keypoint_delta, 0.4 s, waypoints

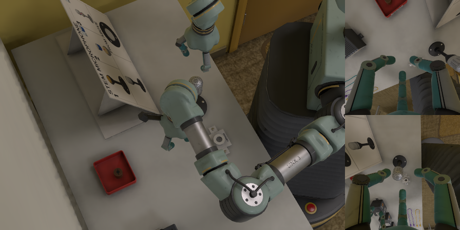R 93 1428 833, 0 100 0, 97 0 -24, 60, tips 0 -38 147, 33 19 147, -33 19 147. L 28 1467 597, 0 100 0, -42 0 91, 37, tips 0 27 147, 23 -13 146, -23 -13 147. Base. Camera 1687, 1 91 41, 100 -1 0

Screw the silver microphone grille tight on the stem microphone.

R500500501505500500496500502t500500499i501500500m500500500 L500500499502500496499500505t500499499i500500500m500500500 B500500500
